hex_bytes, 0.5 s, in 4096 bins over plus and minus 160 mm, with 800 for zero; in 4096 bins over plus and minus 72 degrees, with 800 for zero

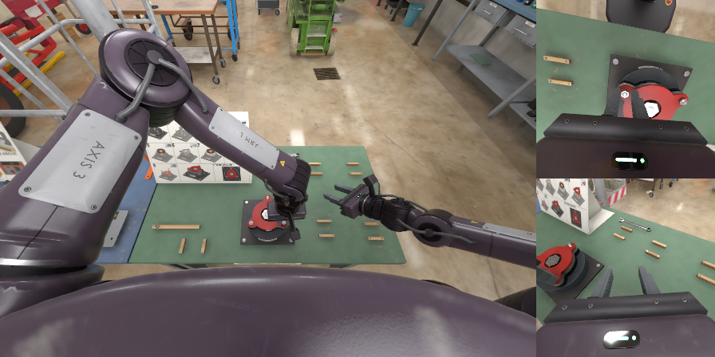R 224 571 309, -50 59 64, 79 0 61, 46. L 53 616 218, 0 100 0, -100 0 -7, 20. Base. Head 0 57. Camera 707, 0 84 54, 100 0 0

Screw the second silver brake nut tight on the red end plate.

7FD8037FD80080080094E8017FB8077FF801581D0D800800800800800
